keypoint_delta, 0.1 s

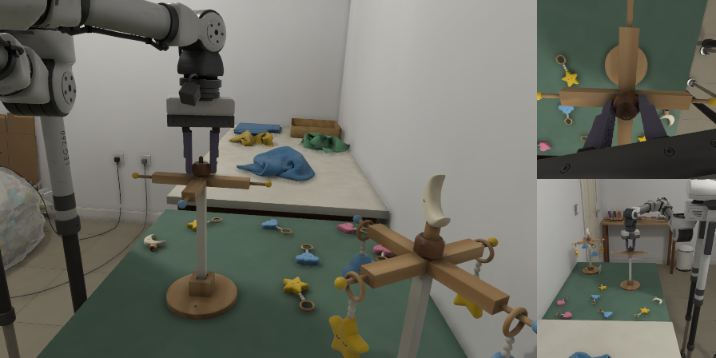R -112 182 633, 0 100 -1, -98 0 -21, 31. Base. Camera 456, 1 30 95, 100 -5 0

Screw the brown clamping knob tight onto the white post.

R499500500472499484532500516 B500500500
